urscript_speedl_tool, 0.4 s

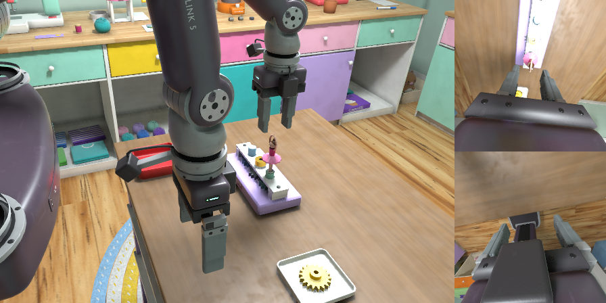R -28 411 410, 0 100 0, 38 0 -93, 94. L 111 396 729, 0 100 -1, 93 0 37, 44. Base. Camera 594, 1 54 84, 100 -3 0

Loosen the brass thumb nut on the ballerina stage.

speedl(in_tool([0.000, 0.000, 0.000, 0.00, 0.00, 0.00]), a=5) # right
rq_move(0) # right
speedl(in_tool([0.001, 0.002, 0.113, 0.00, -0.13, -0.01]), a=5) # left
rq_move(135) # left
set_base([0.000, 0.000, 0.000])
